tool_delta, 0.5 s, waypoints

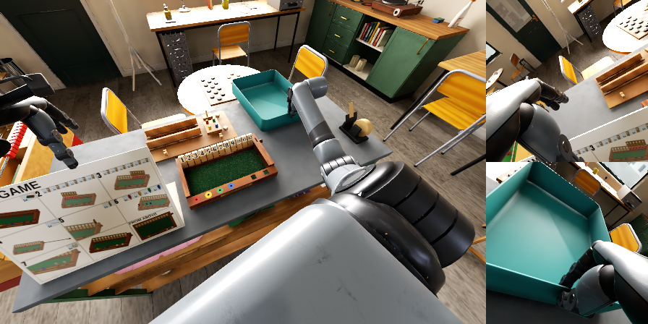R 238 557 697, 0 100 -2, -11 2 99, 0, tips 17 37 124, 24 52 125, 6 44 75, -13 40 66. L -363 270 244, 0 100 0, 56 0 -83, 96, tips 17 13 122, 29 -106 123, 6 -107 125, -18 -107 121. Base. Head -34 54. Camera 624, 0 81 59, 100 0 0

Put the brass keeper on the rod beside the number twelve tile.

R474445501500501499501t503520492i498479490m500500494r500500495 L500501500 B500500500
